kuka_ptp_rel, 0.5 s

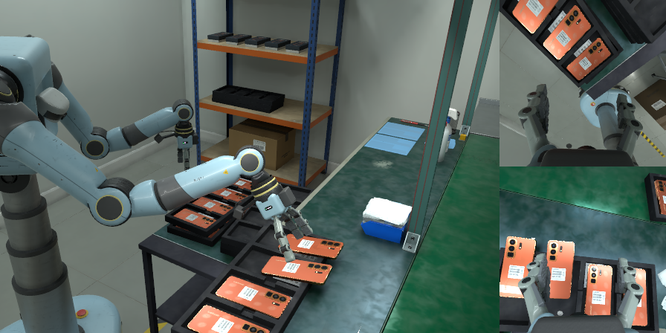R joints 47 17 67 -8 -83 22, 683 -475 897, 42 -40 -81, -55 -82 12, 104. L joints 27 0 90 0 -114 0, 501 241 773, 0 0 -100, 0 -100 0, 104. Torso joints 405. Camera 362 -1258 1502, 22 87 -43, 97 -24 2

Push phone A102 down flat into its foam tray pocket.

R: PTP_REL {A1 0.36, A2 0.46, A3 2.40, A4 0.55, A5 -1.29, A6 -0.01}
L: PTP_REL {A1 0.25, A2 -0.04, A3 0.61, A4 -0.18, A5 -0.34, A6 -0.06}
SET_torso({t1 -46.7})
